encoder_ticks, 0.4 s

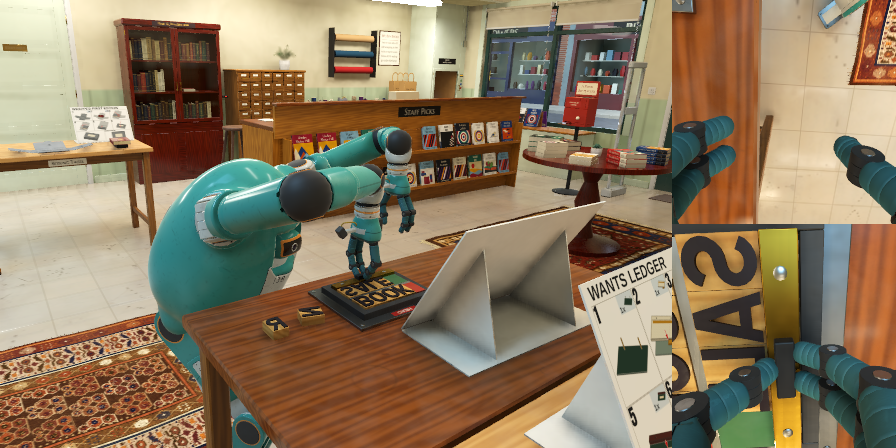R joints 133 62 -84 123 -69 82 124, 387 -79 48, -2 2 -100, -81 59 2, 9, tips 0 -12 145, 12 14 147, -12 14 147. L joints 125 82 -71 124 -66 94 -143, 402 192 96, 0 -1 -100, -81 59 -1, 70, tips 0 44 146, 12 -43 146, -12 -43 146. Torso joints 369. Base. Camera 675 -1169 529, -30 90 -30, 95 32 2
3558,2751,1093,3449,1258,2978,3463,9,0,-12,145,12,14,147,-12,14,147,3472,2977,1242,3464,1294,3120,417,70,0,44,146,12,-43,146,-12,-43,146,369,0,0,2048

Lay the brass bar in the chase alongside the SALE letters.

3556,2749,1092,3448,1255,2976,3462,14,0,-15,145,12,17,147,-12,17,147,3472,2976,1242,3463,1294,3120,417,70,0,44,146,12,-43,146,-12,-43,146,369,0,0,2048
